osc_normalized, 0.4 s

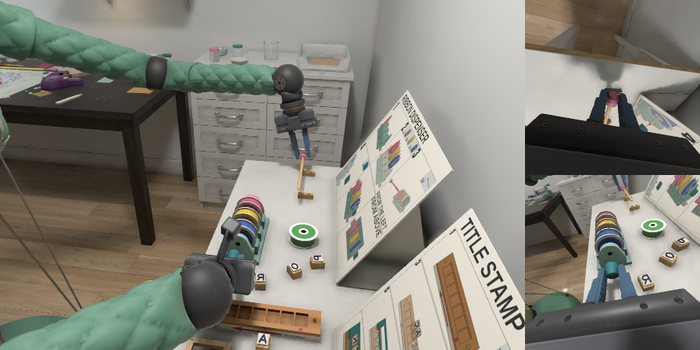R 655 -332 51, 31 83 -47, 94 -35 0, 21. L 915 70 56, 18 -30 -94, 90 -34 28, 20. Base. Camera 587 -900 549, 19 85 -49, 98 -20 1

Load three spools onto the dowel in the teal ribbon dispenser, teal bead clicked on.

[-0.002, -0.001, 0.001, 0.000, 0.000, 0.000, 0.83, -0.532, -0.067, 0.075, 0.176, 0.275, 0.019, 0.83, 0.000, 0.000, 0.000]
